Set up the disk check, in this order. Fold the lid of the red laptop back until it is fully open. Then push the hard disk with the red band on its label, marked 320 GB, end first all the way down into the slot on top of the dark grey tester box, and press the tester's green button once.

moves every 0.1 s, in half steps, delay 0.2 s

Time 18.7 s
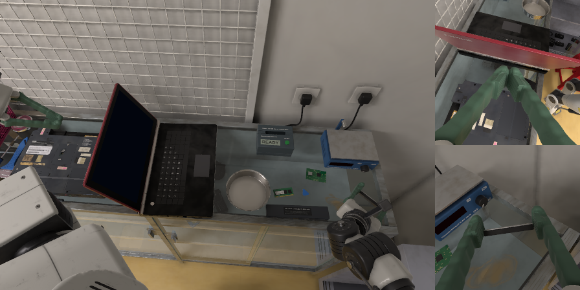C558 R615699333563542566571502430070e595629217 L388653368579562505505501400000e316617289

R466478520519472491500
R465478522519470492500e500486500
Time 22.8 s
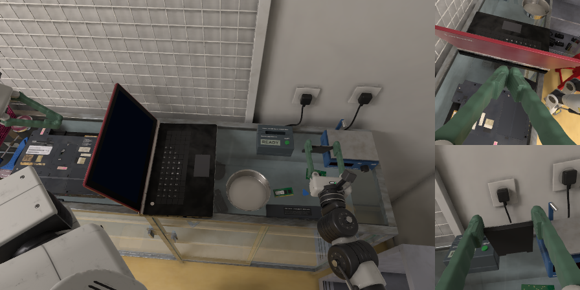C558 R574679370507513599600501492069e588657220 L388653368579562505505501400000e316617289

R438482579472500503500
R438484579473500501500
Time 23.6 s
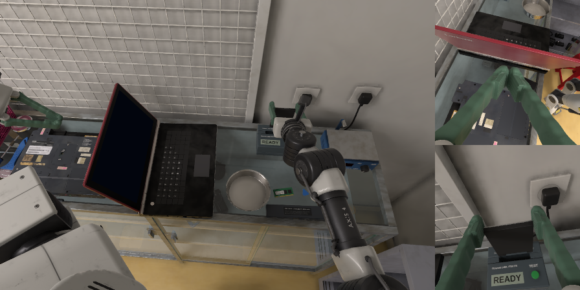C558 R551677400506546588600501492069e562638256 L388653368579562505505500400000e316617289

R502526499
R501510498
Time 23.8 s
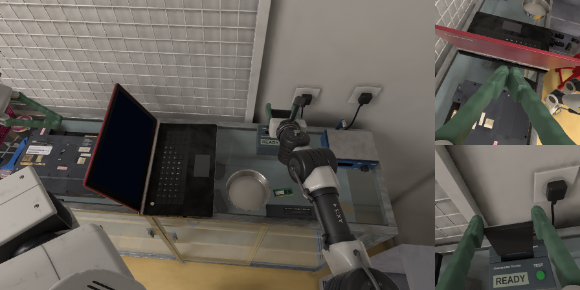C558 R550681401506546588600501492069e561640257 L388653368579562505505501400000e316617289

hold
hold
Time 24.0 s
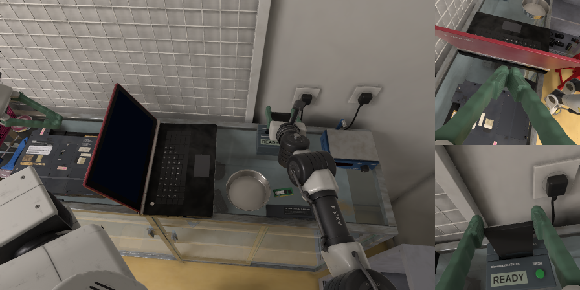C558 R551682401506546588600501492069e561641257 L388653368579562505505501400000e316617289

R501506498
R501512496
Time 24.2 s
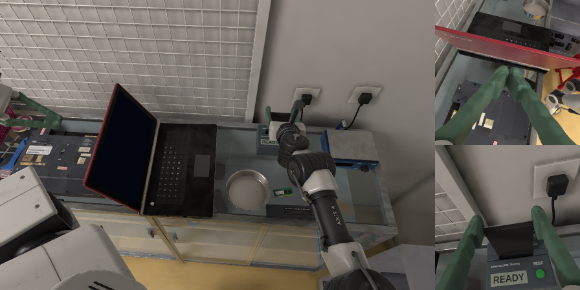C558 R550682401506546588600501492069e561641257 L388653368579562505505501400000e316617289

R501514496
R500512500
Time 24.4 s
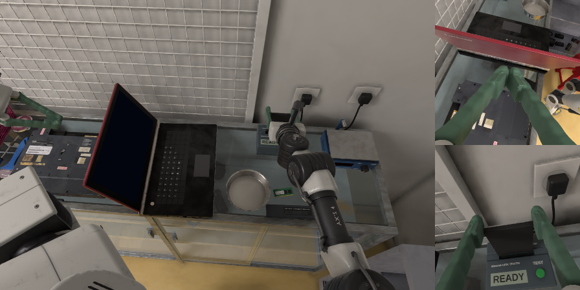C558 R551684400506546588600501492069e561642257 L388653368579562505505501400000e316617289

R500514500
R498516499
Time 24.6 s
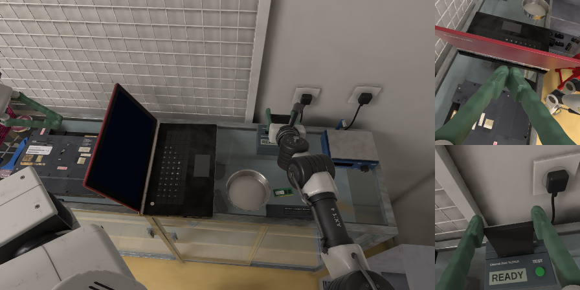C558 R551685400506546588600501492069e561643257 L388653368579562505505501400000e316617289

R498522499
R500530500
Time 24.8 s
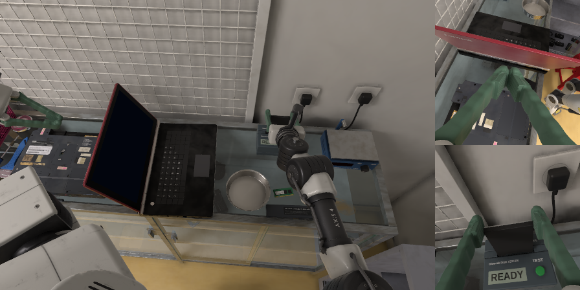C558 R550687400506546588600501492069e561644257 L388653368579562505505501400000e316617289

R500534500
R500534500
